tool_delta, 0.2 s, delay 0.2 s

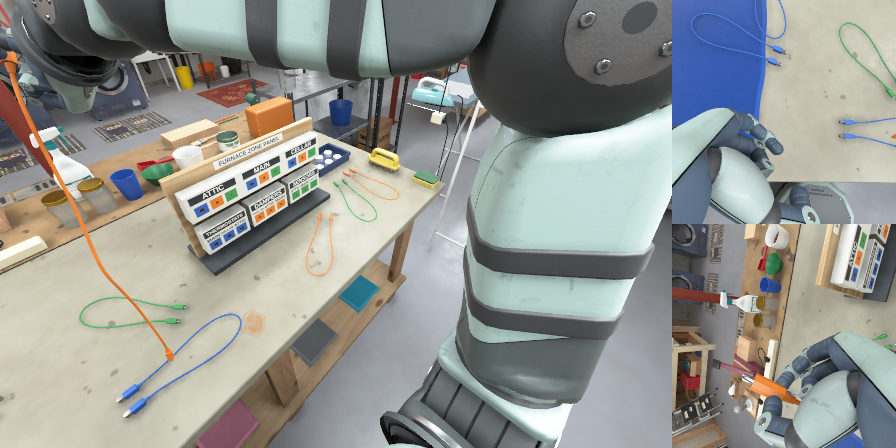R -346 78 325, -100 -8 4, -4 81 58, 4, tips 16 26 90, 16 47 92, 5 38 53, -8 37 47. L -519 340 -10, 71 58 38, 68 -72 -16, 22, tips 13 -15 91, 14 -63 91, 5 -37 63, -8 -34 56. Base. Head -43 43. Camera 685, 0 68 73, 100 0 0

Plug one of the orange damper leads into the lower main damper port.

R499499501499501499496t501504498i501496498m500500500r500500500 L500500500500500500499t500500500i499500500m500500500r500500500
